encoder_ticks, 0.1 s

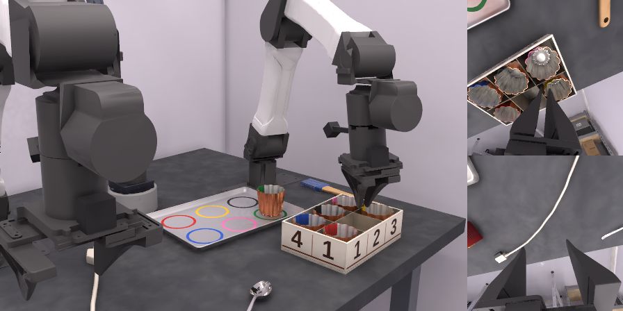R joints 2 26 72 83 91 0, 398 -294 121, -3 -1 -100, -3 100 -1, 75. L joints 16 17 97 61 96 -17, 379 239 69, 11 7 -99, 53 84 12, 11. Camera 878 -463 386, -74 61 -27, 64 77 0
2065,2349,2868,2993,3081,2047,75,2230,2237,3153,2745,3135,1856,11

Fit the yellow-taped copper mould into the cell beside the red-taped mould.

2065,2349,2868,2993,3081,2047,75,2230,2238,3153,2745,3140,1856,11
